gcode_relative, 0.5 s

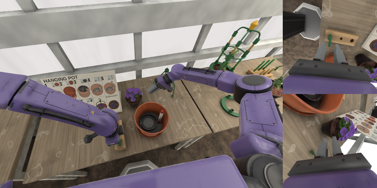R 571 -153 138, 0 73 -69, 1 69 73, 19. L 295 82 160, 0 -1 -100, 100 8 0, 30. Base. Head -10 54. Camera 122 -12 743, 58 -10 -81, -17 -99 0

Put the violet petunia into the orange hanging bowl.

T1 G91 G1 X1.5 Y22.5 Z-19.0 A0.4 B-0.5 C0.0 S19.2
